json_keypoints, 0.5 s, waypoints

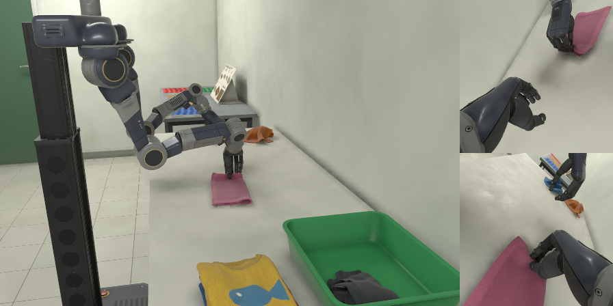R 471 44 827, 0 0 -100, 10 100 0, 3, tips 14 35 124, 21 53 126, 5 52 126, -13 47 121, -28 49 109. L 455 289 891, 0 0 -100, -78 63 0, 32, tips 15 -23 125, 21 -70 125, 4 -70 125, -13 -70 121, -27 -73 109. Base. Camera 222 -1361 1377, 17 94 -31, 98 -18 -1
{"right": {"points": [471.6, 43.9, 946.9, 470.4, 32.8, 826.8, 472.6, 55.8, 826.9], "thumb": [14.1, 34.7, 124.2], "index": [21.0, 53.2, 126.3], "middle": [4.6, 52.5, 126.2], "ring": [-13.0, 47.0, 121.4], "little": [-28.0, 48.6, 109.4]}, "left": {"points": [455.8, 289.6, 1010.7, 435.4, 305.6, 890.8, 475.5, 273.2, 890.7], "thumb": [14.9, -23.3, 124.6], "index": [21.2, -69.8, 125.3], "middle": [4.1, -70.0, 125.1], "ring": [-12.9, -70.3, 121.3], "little": [-27.4, -72.7, 109.0]}, "base": [0.0, 0.0, 0.000]}

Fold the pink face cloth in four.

{"right": {"points": [466.9, 9.2, 992.3, 466.9, 9.0, 871.9, 469.0, 28.9, 873.5], "thumb": [17.8, 61.6, 113.2], "index": [19.5, 36.5, 119.3], "middle": [4.7, 42.7, 121.2], "ring": [-12.9, 47.5, 121.2], "little": [-27.9, 48.5, 109.4]}, "left": {"points": [455.4, 289.5, 1011.1, 435.0, 305.6, 891.1, 475.1, 273.1, 891.0], "thumb": [15.0, -23.2, 124.4], "index": [21.3, -70.3, 125.3], "middle": [4.1, -69.8, 125.1], "ring": [-12.9, -69.9, 121.6], "little": [-27.3, -72.7, 108.9]}, "base": [0.0, 0.1, 0.000]}
